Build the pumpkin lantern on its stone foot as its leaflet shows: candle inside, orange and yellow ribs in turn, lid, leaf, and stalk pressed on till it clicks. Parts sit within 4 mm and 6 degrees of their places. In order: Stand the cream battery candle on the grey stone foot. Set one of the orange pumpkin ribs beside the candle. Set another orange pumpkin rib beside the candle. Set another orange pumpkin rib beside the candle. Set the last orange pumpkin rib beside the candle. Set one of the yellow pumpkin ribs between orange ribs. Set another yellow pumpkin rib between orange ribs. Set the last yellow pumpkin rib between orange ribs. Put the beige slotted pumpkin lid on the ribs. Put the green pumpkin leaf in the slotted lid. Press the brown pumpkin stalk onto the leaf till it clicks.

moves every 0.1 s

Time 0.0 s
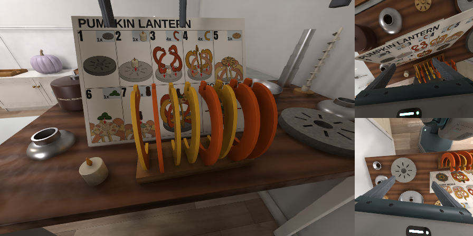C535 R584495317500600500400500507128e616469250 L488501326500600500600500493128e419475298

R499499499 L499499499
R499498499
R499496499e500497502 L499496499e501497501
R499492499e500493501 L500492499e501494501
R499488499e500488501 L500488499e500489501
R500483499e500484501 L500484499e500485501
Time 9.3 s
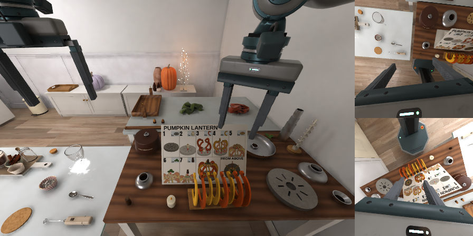C535 R539561316501600500419501558066e612477277 L424544328501600500596499527128e360511284

R449577498501524501500e438493539 L431553501500487501500
R449577497501523501500e430496540 L434554501500489501500
R450577497500523501500e422500540 L439555501500492501500
R451577497500523502500e415504538 L450552500500494501500
R452578498501523502500e409510536 L462547500
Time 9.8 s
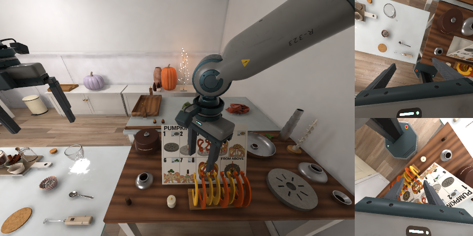C535 R519592315501600499441501581066e584475292 L398566329500600500591500541128e346533271

R455580498501522501500e405517534 L477537499
R457581498501520501500e402525531 L488526499
R461582498501517501500e410537534 L496514499
R465581498501513501500e427550539
R473575498501508501500e447556540 L501501499
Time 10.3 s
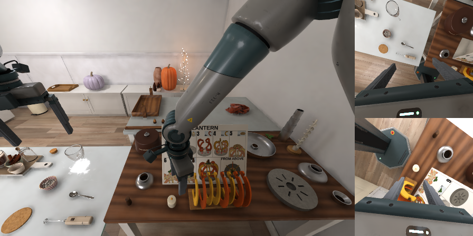C535 R502624315501600499465501594066e549486305 L392577329500600500591500542128e344540267

R481565499e464555537
R488549499501502501500e477544528
R494533499e487531519
R498518499e493518510
hold
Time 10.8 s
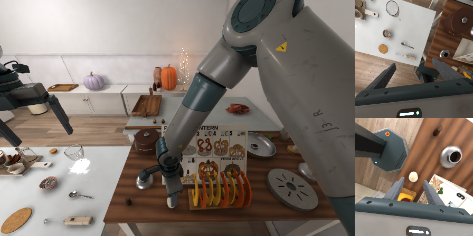C535 R497643314501600500469501595066e539502316 L392577329500600500591500542128e343540267

hold
hold
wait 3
R502499498 L502498498
hold
hold
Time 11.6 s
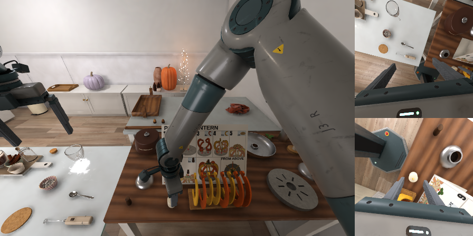C535 R497644314500600500469500595066e538502316 L392577329500600500591500542128e343540267

hold
hold
R501507497e502510508
R501515496e503519513
R501525496e503530519
R501531498e504537522
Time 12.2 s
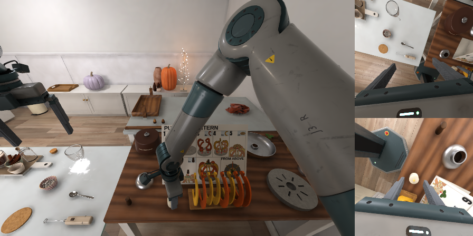C535 R497649314500600500468500595066e539506319 L392577329500600500591500542128e343540267

R501530499e508539523
R501526499e510537521
R501516499e509526514
hold
L501498498
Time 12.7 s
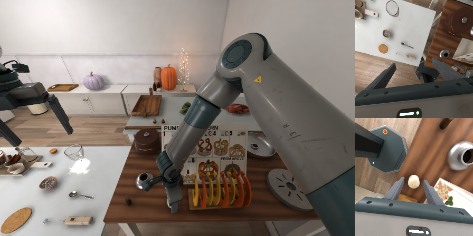C535 R497657314500600500468500595066e542518325 L392577329500600500591500542128e343540267

L501498498
hold
R501500498500500500460
R501500499500500500460
R501500499500500500460
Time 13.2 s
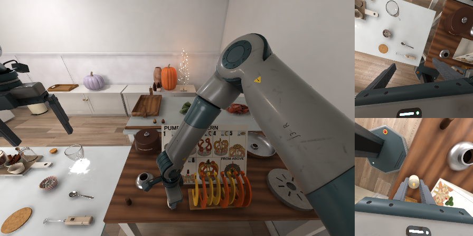C535 R497657313500600500468500595036e542519326 L392577329500600500591500542128e343540267

R501499499500500500490
R501499499500500500490
R501499499500500500490
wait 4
R501494498e507500502
R501486498e514498502
R500472498e527495503
